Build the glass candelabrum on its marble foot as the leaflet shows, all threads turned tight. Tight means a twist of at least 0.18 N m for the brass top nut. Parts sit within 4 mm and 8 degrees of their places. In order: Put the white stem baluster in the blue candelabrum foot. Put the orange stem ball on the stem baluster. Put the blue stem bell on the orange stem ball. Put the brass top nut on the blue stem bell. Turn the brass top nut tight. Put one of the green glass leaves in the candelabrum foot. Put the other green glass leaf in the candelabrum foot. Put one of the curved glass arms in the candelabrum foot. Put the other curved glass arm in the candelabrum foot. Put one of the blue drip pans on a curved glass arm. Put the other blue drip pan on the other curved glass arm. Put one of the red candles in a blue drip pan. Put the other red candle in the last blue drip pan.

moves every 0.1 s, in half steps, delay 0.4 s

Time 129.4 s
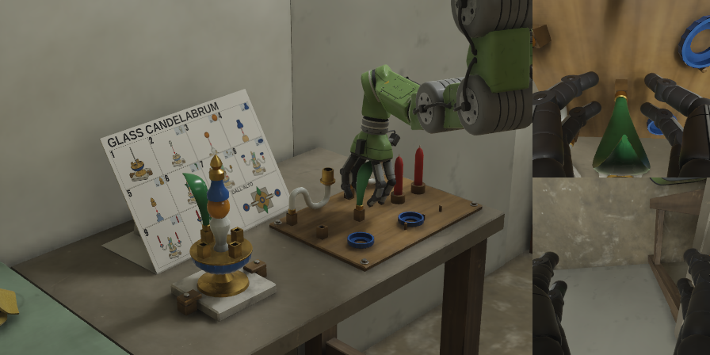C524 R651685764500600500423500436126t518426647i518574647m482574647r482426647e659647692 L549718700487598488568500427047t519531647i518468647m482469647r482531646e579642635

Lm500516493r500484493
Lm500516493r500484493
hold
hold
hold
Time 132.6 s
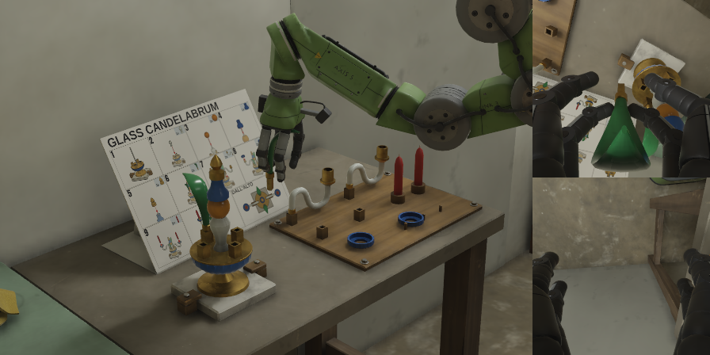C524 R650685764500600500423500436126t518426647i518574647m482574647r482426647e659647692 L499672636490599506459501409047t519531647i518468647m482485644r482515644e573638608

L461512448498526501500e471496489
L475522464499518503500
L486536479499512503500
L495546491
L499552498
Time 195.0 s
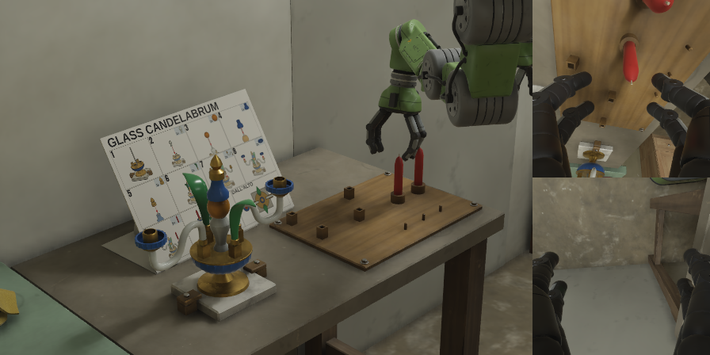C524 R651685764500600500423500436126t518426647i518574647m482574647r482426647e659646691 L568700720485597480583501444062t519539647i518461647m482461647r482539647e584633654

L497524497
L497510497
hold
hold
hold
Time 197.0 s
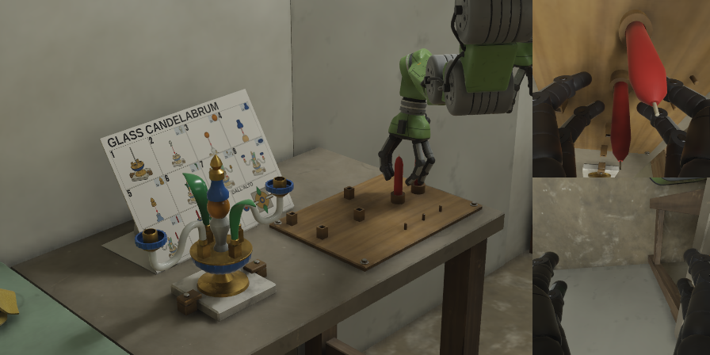C524 R651685764500600500423500436126t518426647i518574647m482574647r482426647e659646691 L573716724485597480579500439062t519539647i518461647m482475648r482525648e586638661

Lm500513495r500486495
Lm500517493r500483493
Lr500483493
L501496496m500517493
L501482496
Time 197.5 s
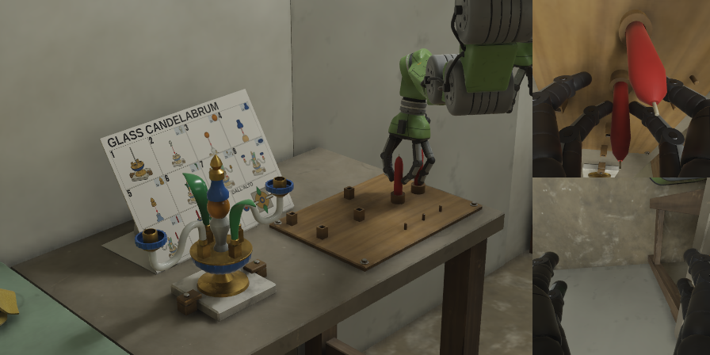C524 R651685764500600500423500436126t518426647i518574647m482574647r482426647e659646691 L573716724485597480579500439062t519539647i518461647m482484648r482516648e587638661

L501464497
L499442498
L497428497
L486426490
L471432483
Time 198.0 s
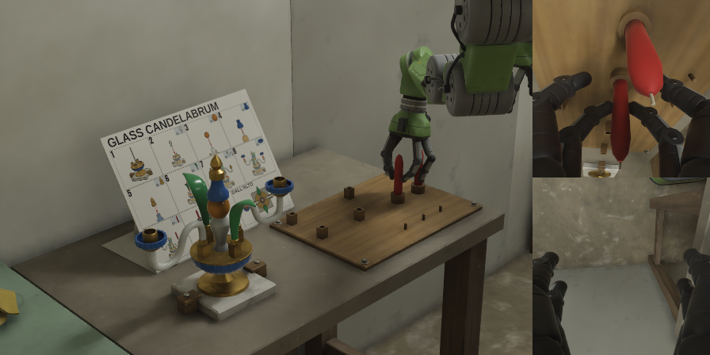C524 R651685764500600500423500436126t518426647i518574647m482574647r482426647e659646691 L573714724485597480579500439062t519539647i518461647m482485648r482515648e587638660

L448438472
L427438462
L415440456
L411444451e466490469
L410448447e467492471
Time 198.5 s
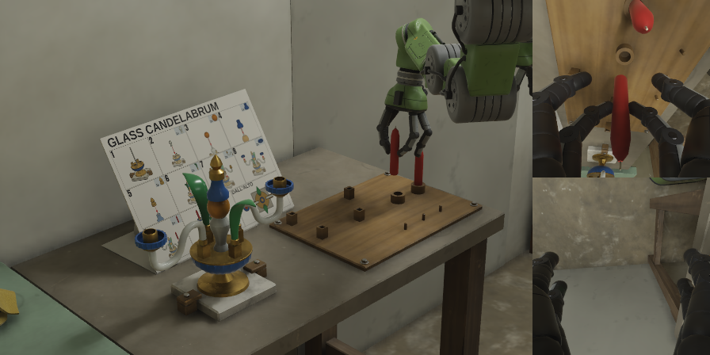C524 R651685764500600499423499436126t518426647i518574647m482574647r482426647e659646691 L569697722485597481579500439062t519539647i518461647m482485648r482515648e585632657

L409450445e467492471
L408452443
L409456440500500500500
L411458440
L412458435
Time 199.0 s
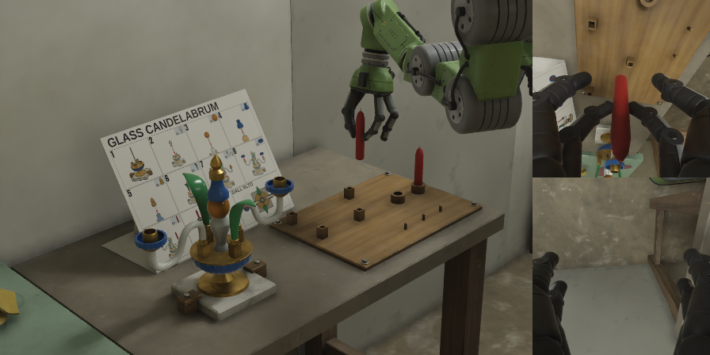C524 R650685764500600499423499436126t518426647i518574647m482574647r482426647e659645691 L547682710485597481579500439062t519539647i518461647m482485648r482515648e578629648

L414458435
L413460433
L414462430
L416464430e464494483
L417464427e462496483
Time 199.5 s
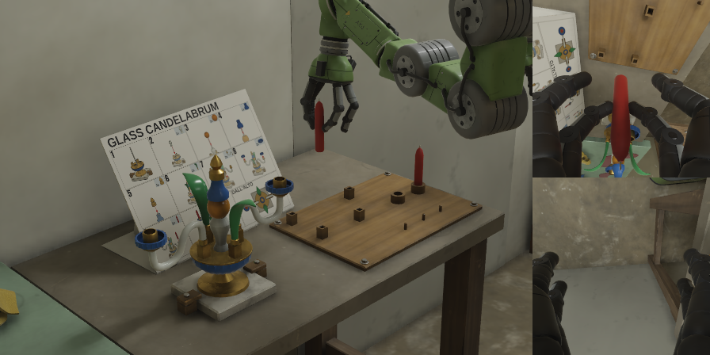C524 R651685764500600499423499436126t518426647i518574647m482574647r482426647e659645691 L524671695486597482579500439062t519539647i518461647m482485648r482515648e570626640

L419466424500500500500e462494482
L422468421e462490482
L424470421e461490480
L425470418
L427472417
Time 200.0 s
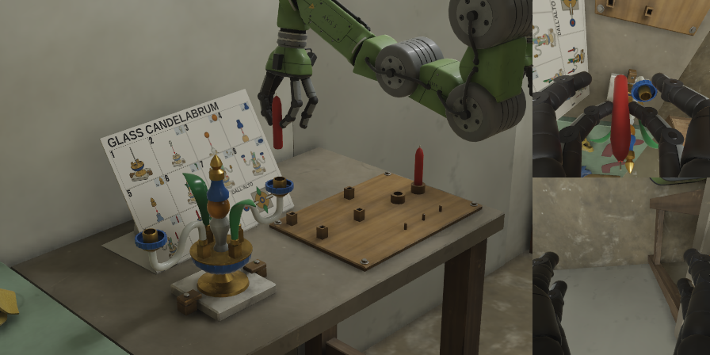C524 R651685764500600500423500436126t518426647i518574647m482574647r482426647e659646691 L501661676486597482579500439062t519539647i518461647m482485648r482515648e561623634

L428474415
L428476415e459480474
Re500500500 L429480412500498500500e460474471
L432482409e456480471
L436486408e456494471
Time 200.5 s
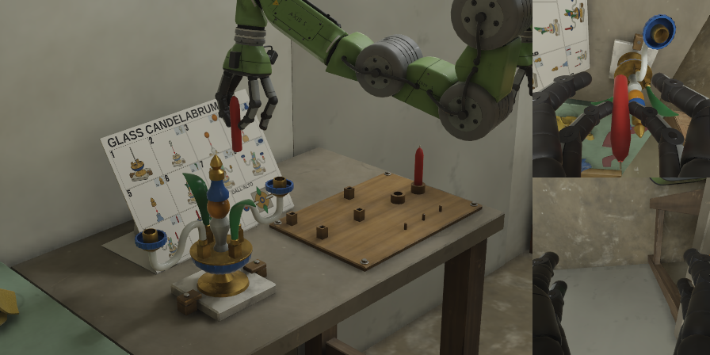C524 R650685764500600500423500436126t518426647i518574647m482574647r482426647e659646691 L479653653487597482579499439062t519539647i518461647m482485648r482515648e549620626

L436490408e455498469
L437496405
L441502404
L446512406
L450526411
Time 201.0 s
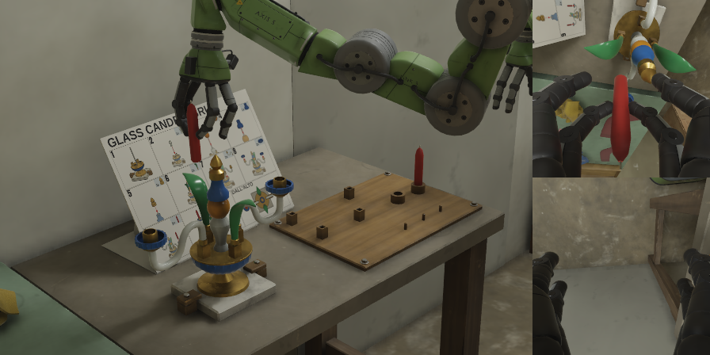C524 R650685764500600500423500436126t518426647i518574647m482574647r482426647e659646691 L461650629488598482580499440062t519539647i518461647m482485648r482515648e538615618

L461540429
L473550448
L486556473
L496556489
L502544499
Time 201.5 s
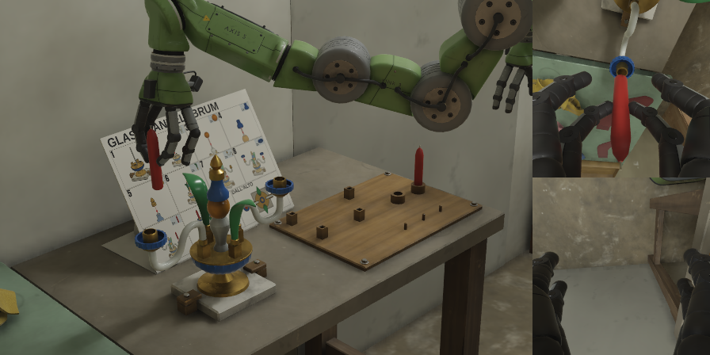C524 R650685764500600500423500436126t518426647i518574647m482574647r482426647e659646691 L447655606488598482580499440062t519539647i518461647m482485648r482515648e527617609

L505528502
hold
L504502501
hold
hold
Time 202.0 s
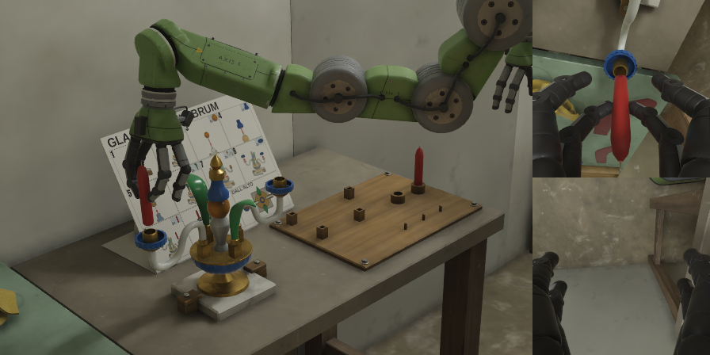C524 R650685764500600500423500436126t518426647i518574647m482574647r482426647e659646691 L444667602487598482580499440062t519539647i518461647m482485648r482515648e527623607

hold
hold
L503498501
L503498503
hold
L504498501
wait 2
L502500499
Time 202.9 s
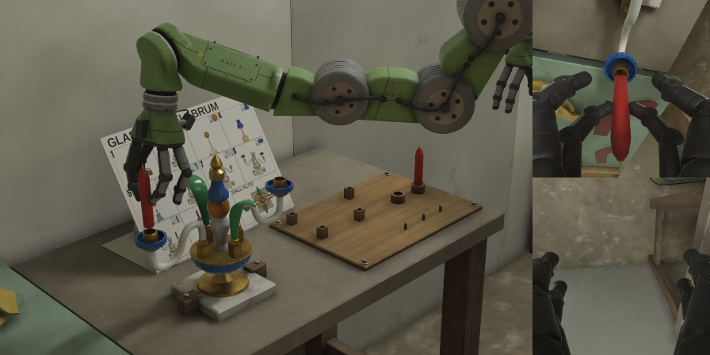C524 R650685764500600500423500436126t518426647i518574647m482574647r482426647e659646691 L445668603487597482580499440062t519539647i518461647m482485648r482515648e528625607

L502504499502502499500
L502508499
L502510499
L504510499
L504510501
L504510501
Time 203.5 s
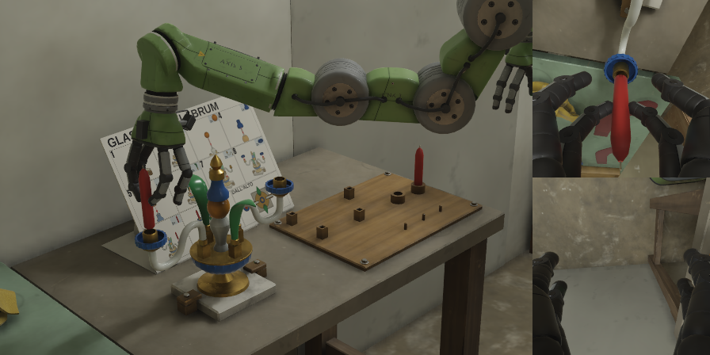C524 R650685764500600500423500436126t518426647i518574647m482574647r482426647e659646691 L445668603487598482579499439062t519539647i518461647m482485648r482515648e528625607

L502510499
L502508499
L502508499
L504510501
L504510501
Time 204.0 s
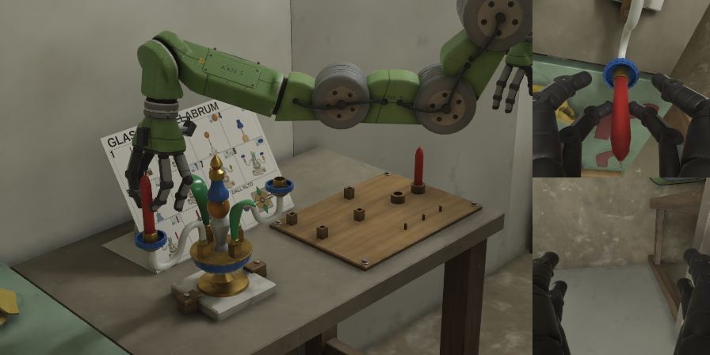C524 R650685764500600500423500436126t518426647i518574647m482574647r482426647e659646691 L445672603487598483579499439062t519539647i518461647m482485648r482515648e528626607

L502510499
L502510499
L504508499
hold
hold
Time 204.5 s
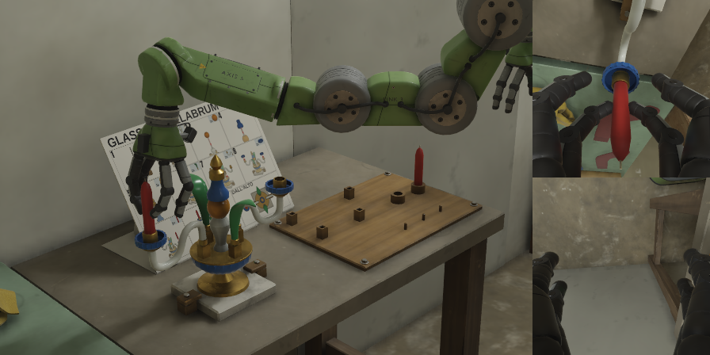C524 R650685764500600500423500436126t518426647i518574647m482574647r482426647e659646691 L445675603487598483579500439062t519539647i518461647m482485648r482515648e529628607

Lt500498500i500502500m500503499r500497499
Lt500493500i500507500
Lt500488500i500512500
Lt500488500i500512500
Lt500494499i500506499m500506498r500494498
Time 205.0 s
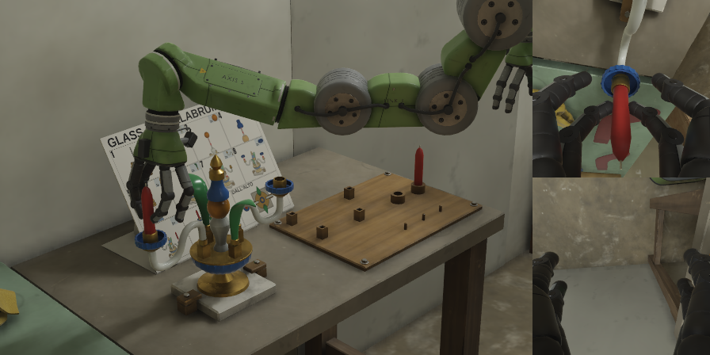C524 R650685764500600500423500436126t518426647i518574647m482574647r482426647e659646691 L445677603487598483579500439062t519539647i518461647m482485648r482515648e529629607

Lt500498500i500504500m500497499r500503499
Lt500496500i500505500m500493498r500507498
Lm500492498r500508498
Lm500496500r500505500
Lr500501501
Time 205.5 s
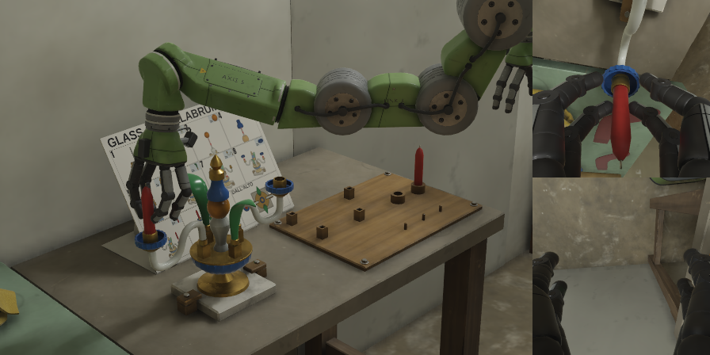C524 R650685764500600500423500436126t518426647i518574647m482574647r482426647e659646691 L445677603487598483579500439036t519526646i518473647m482484648r482516648e529629607

Lm500501501
Lm500501500r500499500
hold
Lt500501500i500499500m500499500r500501500
L502486499t500502500i500498500r500502500
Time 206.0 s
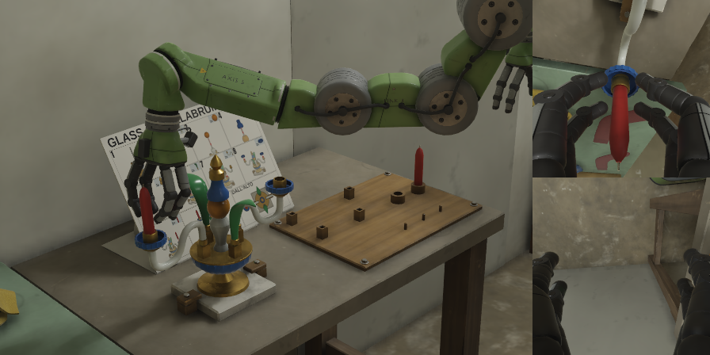C524 R650685764500600500423500436126t518426647i518574647m482574647r482426647e659646691 L445677603487598483579500439028t519522647i518478647m482477647r482523647e529629607

L502468499
L502444499m500499500e489478504
L503426501499500498500
L503416503
L509420507
L519434523500502500500
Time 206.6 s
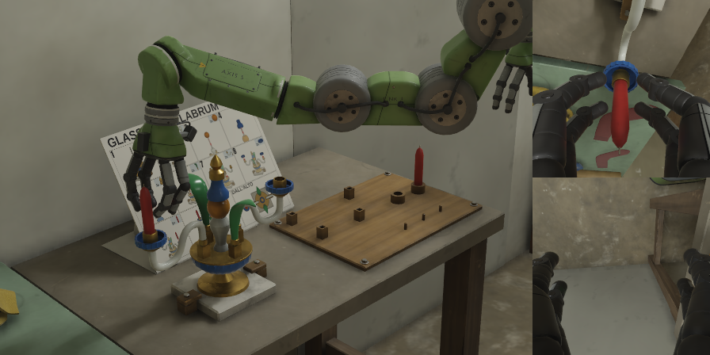C524 R650685764500600500423500436126t518426647i518574647m482574647r482426647e659646691 L445672603487598483579500439031t519524647i518476647m482477647r482524647e529628607

L530448543
L545464569500504500500
L561476591500506500500
L572488604499508498500
L581498612499508498500
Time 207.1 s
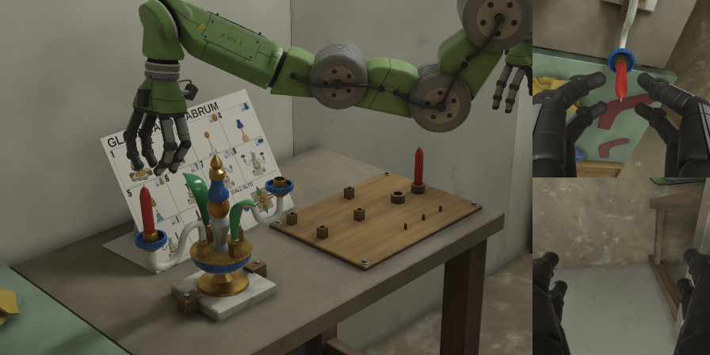C524 R650685764500600500423500436126t518426647i518574647m482574647r482426647e659646691 L447654607487598483578499438032t519524647i518476647m482476647r482524647e527618608

L586508612501508497500
L587514610501508497500
L588518607501508497500
L590522606499506498500
L593524603501506497500
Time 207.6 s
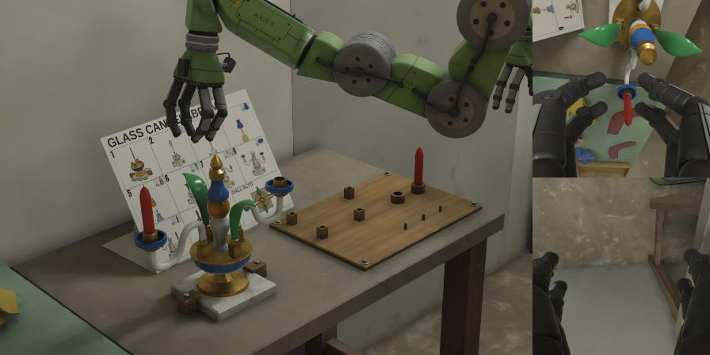C524 R650685764500600500423500436126t518426647i518574647m482574647r482426647e659646691 L464649632485597483575500433032t519524647i518476647m482476647r482524647e539616617

L594526601502508499500
L595528598502508499500
L599530597500508500500
L600532594499508498500
L601534590501508497500
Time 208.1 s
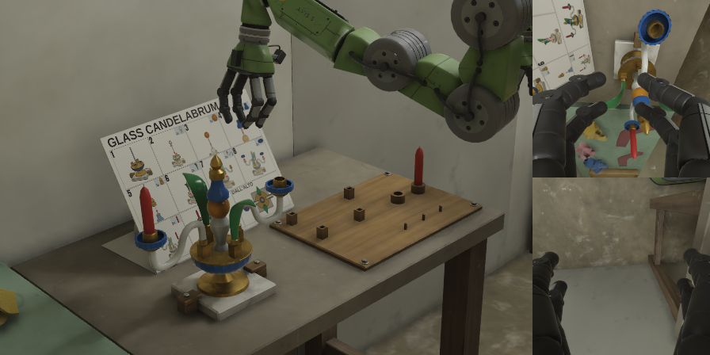C524 R650685764500600500423500436126t518426647i518574647m482574647r482426647e659646691 L489655663484597484569500428032t519524647i518476647m482476647r482524647e557618627

L602534587501508497500
L605536584502508499500
L607536583502508499500
L608538579502508499500
L607536577502508499500
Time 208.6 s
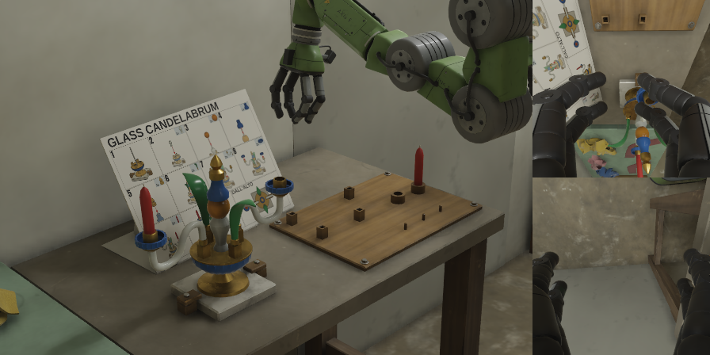C524 R650685764500600500423500436126t518426647i518574647m482574647r482426647e659646691 L512662685483597485564500424032t519524647i518476647m482476647r482524647e566620633

L608538575502508499500
L612540571502508499500
L613542569502508499500
L612542567502508499500
L613542564502508499500
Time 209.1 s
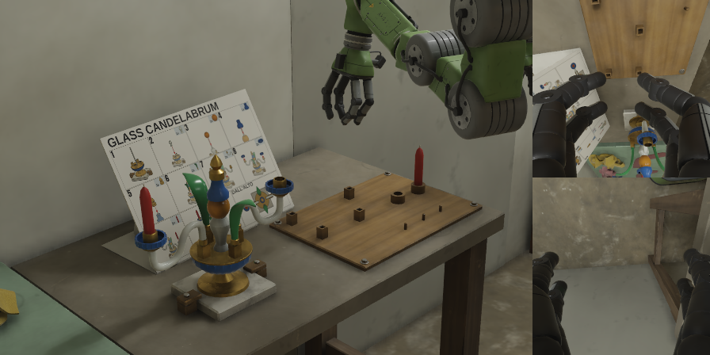C524 R651685764500600500423500436126t518426647i518574647m482574647r482426647e659646691 L540672707481597486559500419032t519524647i518476647m482476647r482524647e575621642

L609542557502506499500
L601542552502506499500
L587540542502506499500
L571536533
L547542520504504499500
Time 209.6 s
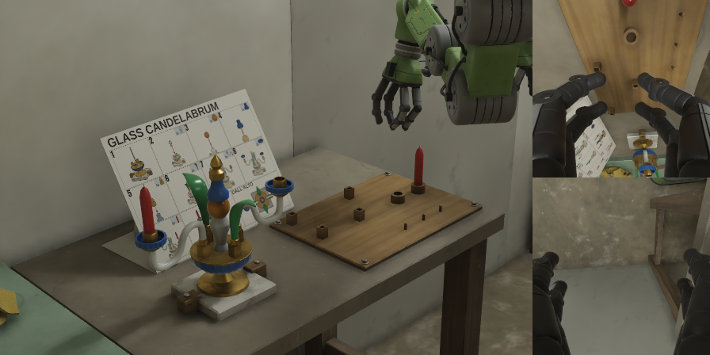C524 R651685764500600500423500436126t518426647i518574647m482574647r482426647e659646691 L569683725480597486553499415032t519524647i518476647m482476647r482524647e585622655

L525552510
L510568503
L502578499
L499578496
L497566499
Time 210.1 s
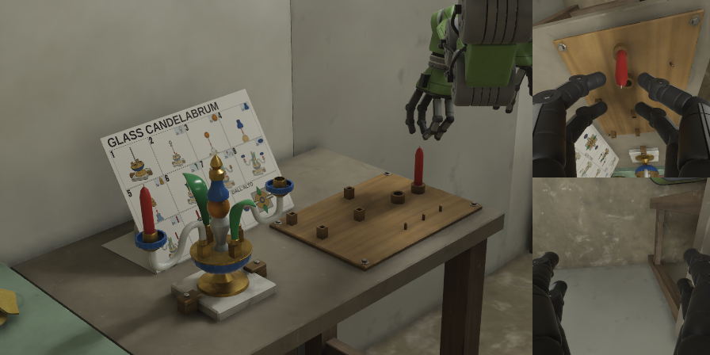C524 R651685764500600500423500436126t518426647i518574647m482574647r482426647e659646691 L588695735479597487550499413032t519524647i518476647m482476647r482524647e595622666

L497548499
L499532496
L499514496
Le498534494
L499498498500500500500
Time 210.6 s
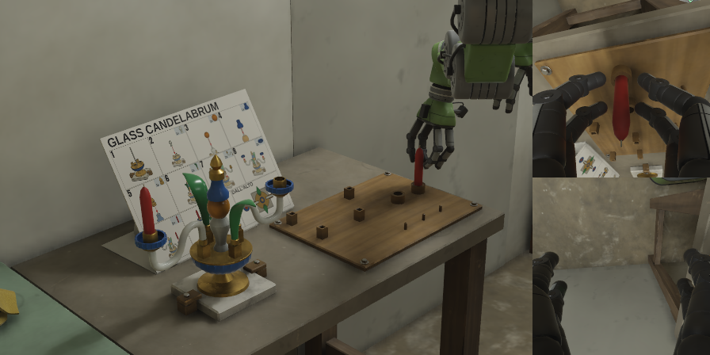C524 R651685764500600500423500436126t518426647i518574647m482574647r482426647e659646691 L589714735479597487550500413032t519524647i518476647m482476647r482524647e595629669

hold
hold
hold
hold
L498498494
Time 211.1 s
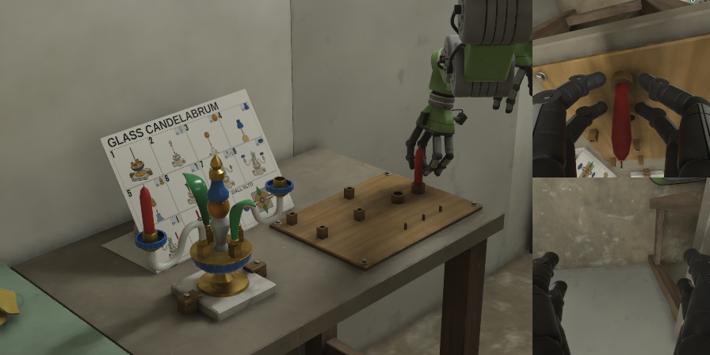C524 R651685764500600500423500436126t518426647i518574647m482574647r482426647e659646691 L589716735479597488550500413032t519524647i518476647m482476647r482524647e595631670

L497498492
hold
hold
hold
Lm500510500r500489500
Lr500490500
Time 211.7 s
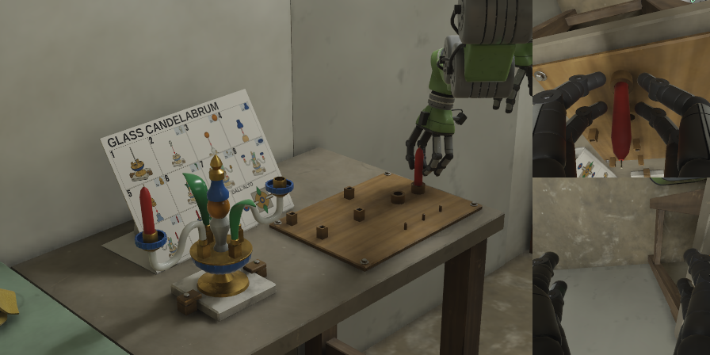C524 R651685764500600500423500436126t518426647i518574647m482574647r482426647e659646691 L588716735479597488550500413032t519524647i518476647m482476647r482524647e595631669

Lm500510500r500489500
L501498496m500506500
Lm500510499r500490498
Lm500513497r500486496
Lm500515495r500484494
Lm500517493r500483493
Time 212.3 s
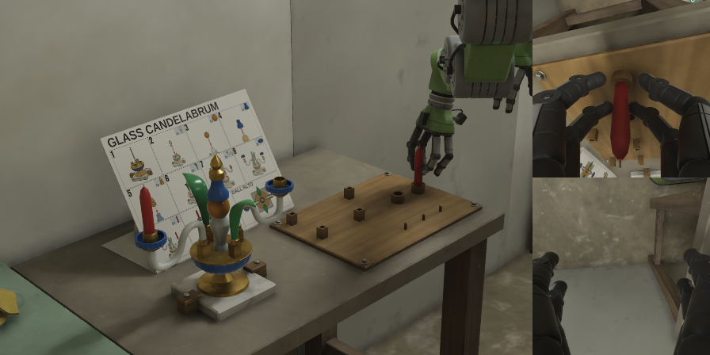C524 R651685764500600500423500436126t518426647i518574647m482574647r482426647e659646691 L588716735479597488550500413032t519524647i518476647m482484647r482516648e595631669

hold
Lm500517493r500483493
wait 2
L499484496e498506494
L499466496e499508490
L496446495e497500486
L492436490
L479432476500502500500
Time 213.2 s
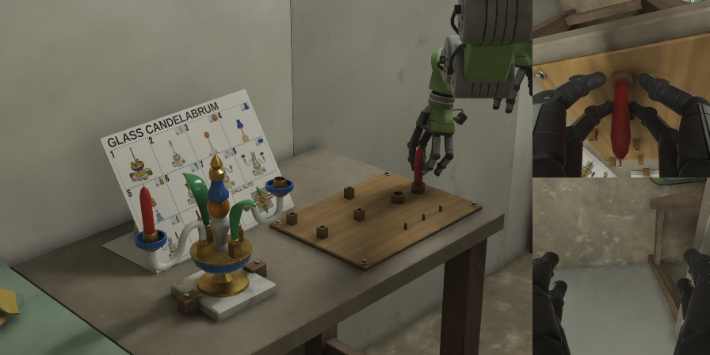C524 R651685764500600500423500436126t518426647i518574647m482574647r482426647e659646691 L588716735479597488550500413032t519524647i518476647m482485648r482515648e595632668

L462434458498506501500
L444438441498508501500
L432442433498508501500
L426446426498508501500
L426450426496510501500
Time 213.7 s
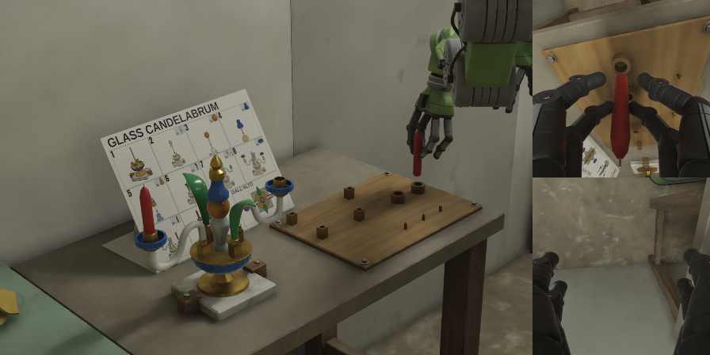C524 R651685764500600499423499436126t518426647i518574647m482574647r482426647e659646691 L587703733479597489549500413032t519524647i518476647m482485648r482515648e594632663

L425456424496510501500
L423460425496510501500
L423460423496510501500e478508444
L422462421496510501500
L421466419496510501500
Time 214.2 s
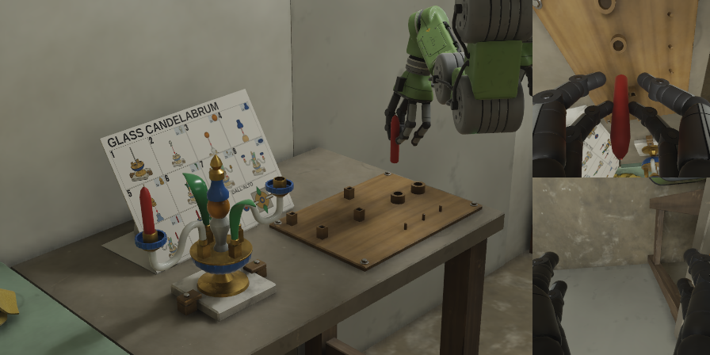C524 R650685764500600499423499436126t518426647i518574647m482574647r482426647e659646691 L570688716478597491542501409032t519524647i518476647m482485648r482515648e587633645

L419466420496510501500
L419468420496510501500
L420470422498510501500
L422472421498510501500
L421474419496510501500
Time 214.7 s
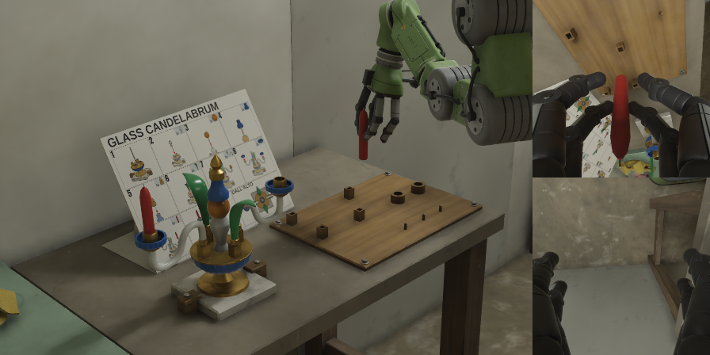C524 R651685764500600499423499436126t518426647i518574647m482574647r482426647e659646691 L550678697477597492533500405032t519524647i518476647m482485648r482515648e583635629

L419476418497510503500
L419478420499510503500
L423482423498510501500
L428488428498510501500
L441494440499508503500
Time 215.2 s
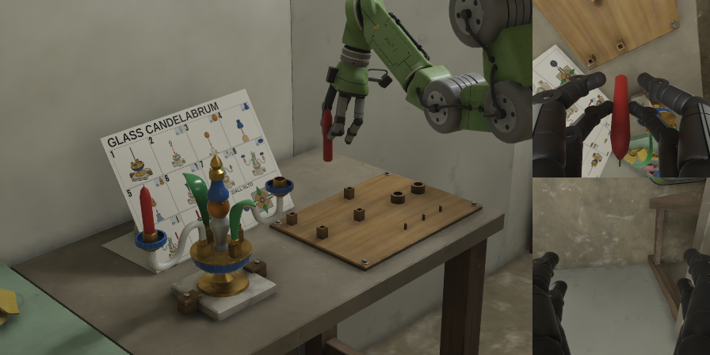C524 R651685764500600499423499436126t518426647i518574647m482574647r482426647e659646691 L529670677476597493523499403032t519524647i518476647m482485648r482515648e580636618

L454500453499506503500
L470504468
L483508481498502501500
L495506491
hold
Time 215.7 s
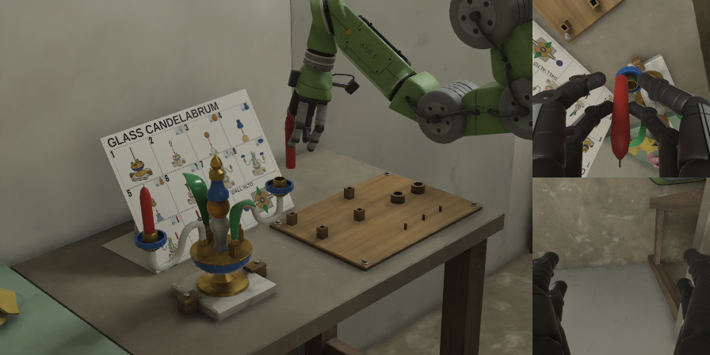C524 R650685764500600500423500436126t518426647i518574647m482574647r482426647e659646691 L510666658475597495515499401032t519524647i518476647m482485648r482515648e577638613

L501500497
hold
hold
L502502499501500502500
L503504501
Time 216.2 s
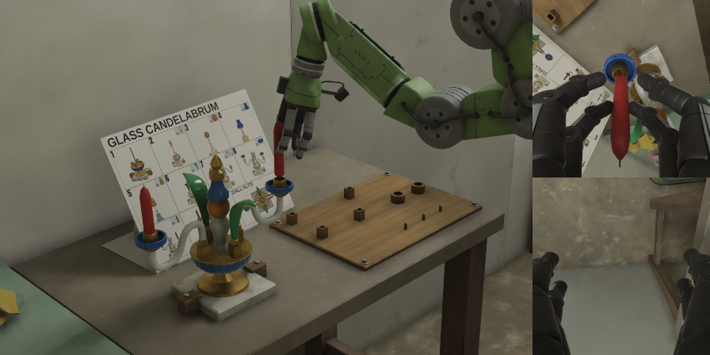C524 R650685764500600500423500436126t518426647i518574647m482574647r482426647e659646691 L506668654475597495513498401032t519524647i518476647m482485648r482515648e576640613

L503508501
L502510499
L501512497
L501510497
L501510497
L501510497
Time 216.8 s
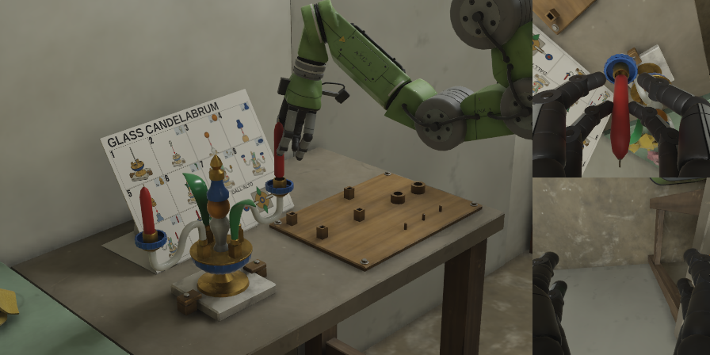C524 R650685764500600500423500436126t518426647i518574647m482574647r482426647e659646691 L506669654474596495513498401032t519524647i518476647m482485648r482515648e576641613

L501510497
L499510498
L499512498
L501512497
L501510497
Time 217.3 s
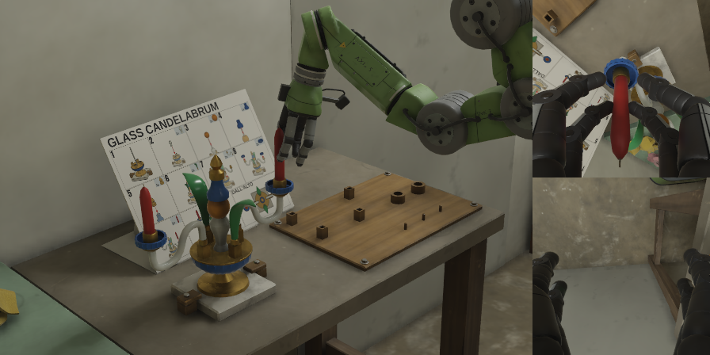C524 R650685764500600500423500436126t518426647i518574647m482574647r482426647e659646691 L506672654474596495513498401032t519524647i518476647m482485648r482515648e577642612

L501510497
L501508497
L501504497
hold
hold
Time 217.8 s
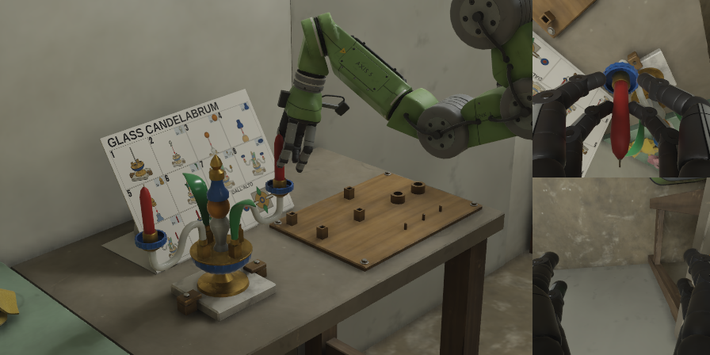C524 R650685764500600500423500436126t518426647i518574647m482574647r482426647e659646691 L506675654474597495513498401032t519524647i518476647m482485648r482515648e577644612

hold
hold
L502500499
hold
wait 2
Lm500502499r500498499
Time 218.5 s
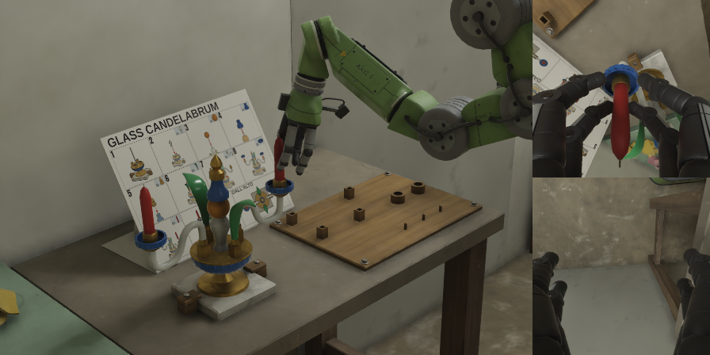C524 R650685764500600500423500436126t518426647i518574647m482574647r482426647e659646691 L506676654474596495513498401032t519524647i518476647m482485648r482515648e577645612

Lm500501500r500499500
Lt500501500i500499500m500499500r500501500
Lt500502500i500498500r500501500
Lm500499500
Lt500499500i500501500
Lt500497500i500502500
Lt500497500i500503500
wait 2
L511494500t500498500i500502500m500501500r500499500
L527488505t500504500i500496500m500495499r500505499
L547484513t500510500i500490500m500486498r500515498
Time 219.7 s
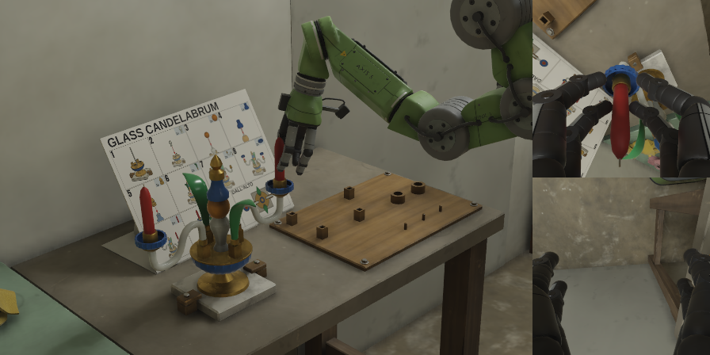C524 R650685764500600500423500436126t518426647i518574647m482574647r482426647e659646691 L506676654474596495513498401030t519523647i518477647m482482649r482517649e577645612

L564486520t500515500i500485500m500479498r500521498
L579494527m500484499r500516499
L588502535
L585506536
L577508533r500501500
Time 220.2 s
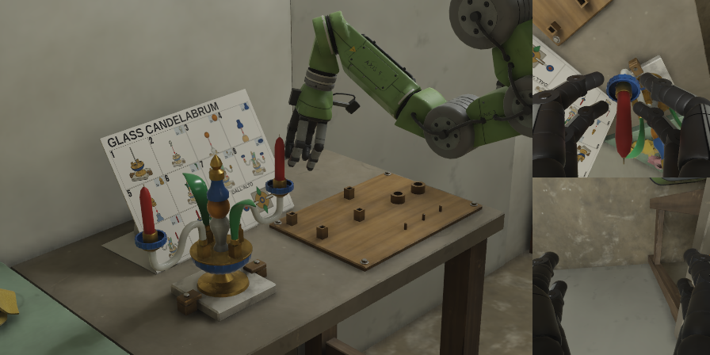C524 R650685764500600500423500436126t518426647i518574647m482574647r482426647e659646691 L513674656474596495513498401042t519529647i518472647m482474647r482526647e580644610

L562510527
L550510521
L534506513
L522504507
L510502503
